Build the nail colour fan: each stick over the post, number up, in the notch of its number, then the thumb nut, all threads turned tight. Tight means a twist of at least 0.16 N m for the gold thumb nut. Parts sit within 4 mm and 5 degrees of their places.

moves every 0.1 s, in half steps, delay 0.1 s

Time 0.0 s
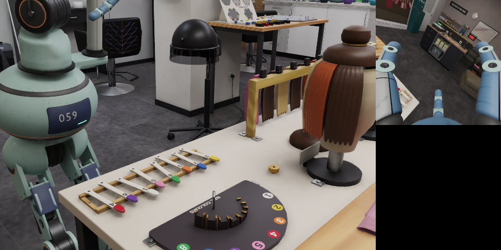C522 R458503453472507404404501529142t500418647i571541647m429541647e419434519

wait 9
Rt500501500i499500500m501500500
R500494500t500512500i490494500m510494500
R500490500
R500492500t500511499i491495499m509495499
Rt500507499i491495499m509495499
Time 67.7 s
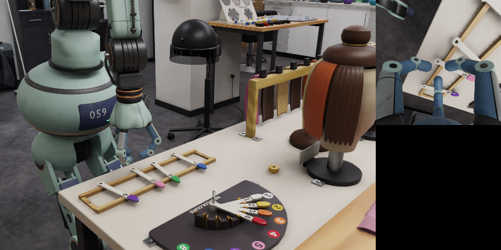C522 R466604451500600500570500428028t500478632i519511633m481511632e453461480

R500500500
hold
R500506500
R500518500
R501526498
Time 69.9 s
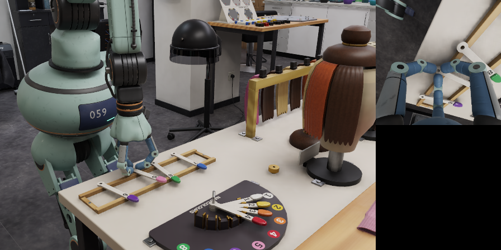C522 R466611451500600500570500428011t500487633i511506633m487507633e455466475

R500494500t500502498i494497497m506497497
R500486500i495498497
R500480500
R500478500
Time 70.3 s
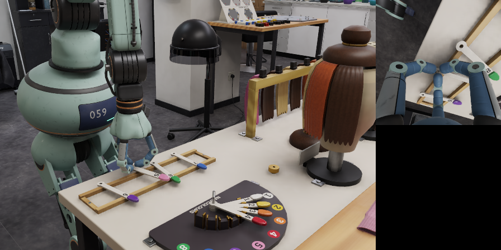C522 R466610451500600500570500428010t500487632i510505632m487507633e455465476

R500478500i496499498
R500480500
R500486500
hold
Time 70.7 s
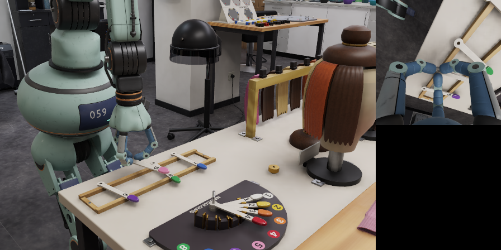C522 R466605451500600500570500428010t500487632i510505632m487507633e453462479

hold
hold
R501510498503508502500
R501522498504516505500
R501526498502516504500
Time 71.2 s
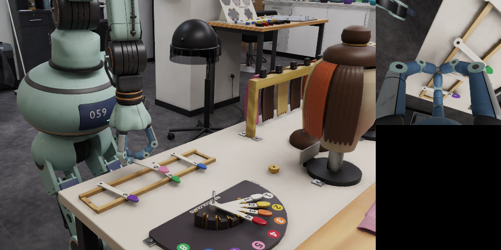C522 R466605451500600501568501427010t500487632i510505632m487507633e454462479

R501524498501510503500
R500518500
R500512500500502500500t500502499i497500499m504498497
R500506500t500501500i499500500m502499499
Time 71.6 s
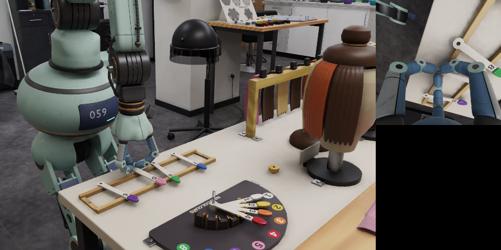C522 R466610450497600502562503422010t500487632i510505632m487507633e456466476

Rt500499500i501500500m499501500
Rt500497500i503502500m497502500
Rt500494500i505503500m495503500
Rt500493500i509506500m493504500
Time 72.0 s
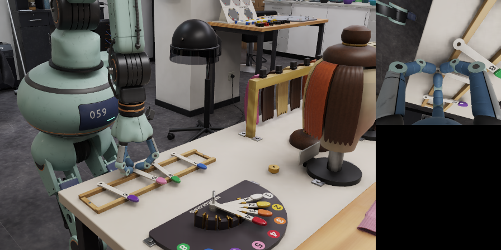C522 R466611450498600502562503421011t500486632i511505633m487507633e456467475

Rt500494500i507505500m496503499
Ri504503500
Rm500501500
hold
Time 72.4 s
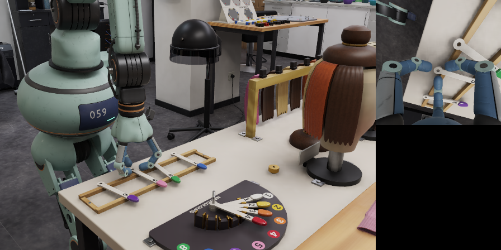C522 R466611450498600502562503421028t500478632i519511632m481511632e456467475

R500500500500498500500
R500500500498490499500t500500501
R497500501498482496500
R497500501498482496500
